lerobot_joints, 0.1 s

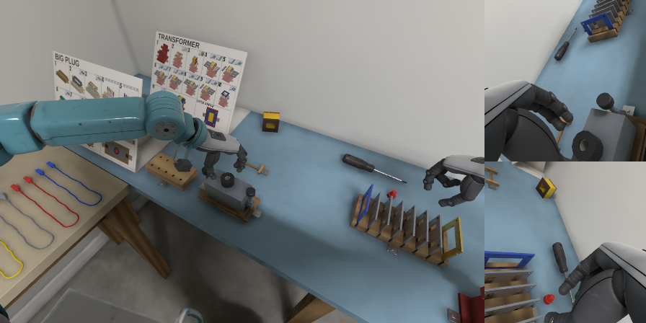R joints 77 70 -81 103 79 -47 6, 503 -329 160, 0 0 -100, 88 47 0, 15, tips 15 26 124, 16 68 125, 6 43 74. L joints 78 54 -88 113 68 -48 15, 463 156 136, 0 1 -100, -67 75 1, 53, tips 16 -13 125, 24 -81 126, 6 -80 125. Torso joints 382. Base. Head 15 48. Camera 121 20 577, 65 17 -74, 26 -97 0
{"right_j1.pos": 76.6, "right_j2.pos": 70.4, "right_j3.pos": -80.8, "right_j4.pos": 102.9, "right_j5.pos": 79.0, "right_j6.pos": -47.3, "right_j7.pos": 6.2, "right_grip.pos": 15, "right_thumb_x.pos": 14.9, "right_thumb_y.pos": 25.9, "right_thumb_z.pos": 123.9, "right_index_x.pos": 15.5, "right_index_y.pos": 68.0, "right_index_z.pos": 124.9, "right_middle_x.pos": 5.8, "right_middle_y.pos": 43.2, "right_middle_z.pos": 73.9, "left_j1.pos": 78.3, "left_j2.pos": 53.8, "left_j3.pos": -87.7, "left_j4.pos": 112.9, "left_j5.pos": 67.8, "left_j6.pos": -48.3, "left_j7.pos": 15.3, "left_grip.pos": 55, "left_thumb_x.pos": 15.5, "left_thumb_y.pos": -12.9, "left_thumb_z.pos": 124.6, "left_index_x.pos": 24.3, "left_index_y.pos": -80.8, "left_index_z.pos": 125.5, "left_middle_x.pos": 6.4, "left_middle_y.pos": -80.3, "left_middle_z.pos": 125.4, "t1.pos": 382.2, "forward.pos": 0.0, "left.pos": 0.0, "turn_left.pos": 0.0, "pan.pos": 15.1, "tilt.pos": 48.0}

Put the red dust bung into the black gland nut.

{"right_j1.pos": 78.1, "right_j2.pos": 61.5, "right_j3.pos": -82.9, "right_j4.pos": 90.0, "right_j5.pos": 80.4, "right_j6.pos": -45.7, "right_j7.pos": 2.5, "right_grip.pos": 16, "right_thumb_x.pos": 15.0, "right_thumb_y.pos": 25.5, "right_thumb_z.pos": 124.0, "right_index_x.pos": 15.3, "right_index_y.pos": 68.3, "right_index_z.pos": 124.9, "right_middle_x.pos": 5.6, "right_middle_y.pos": 43.2, "right_middle_z.pos": 74.0, "left_j1.pos": 78.2, "left_j2.pos": 53.8, "left_j3.pos": -87.7, "left_j4.pos": 112.9, "left_j5.pos": 67.9, "left_j6.pos": -48.3, "left_j7.pos": 15.2, "left_grip.pos": 55, "left_thumb_x.pos": 16.0, "left_thumb_y.pos": -13.2, "left_thumb_z.pos": 124.5, "left_index_x.pos": 24.3, "left_index_y.pos": -80.8, "left_index_z.pos": 125.5, "left_middle_x.pos": 6.5, "left_middle_y.pos": -80.2, "left_middle_z.pos": 125.4, "t1.pos": 382.3, "forward.pos": -0.1, "left.pos": 0.0, "turn_left.pos": 0.0, "pan.pos": 15.0, "tilt.pos": 48.0}
